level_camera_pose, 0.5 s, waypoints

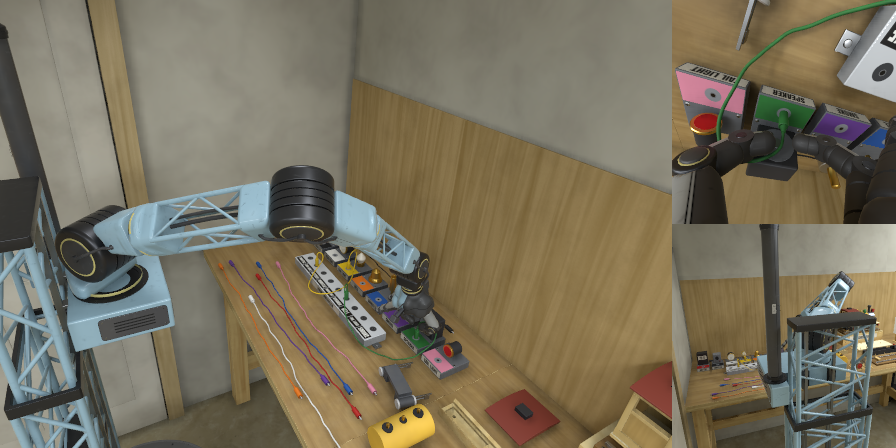R 286 894 1038, 24 94 23, -70 0 72, 18, tips 0 -22 157, 30 123 158, 0 19 160, -30 123 159. Base. Camera 973, 2 47 88, 100 -5 0
R572724509524594523430500572018t500500500i500500500m500500500r500500500 B500500500

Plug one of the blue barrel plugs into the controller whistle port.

R568700508523595523430500572016t500501500i500501499m500499500r500502498
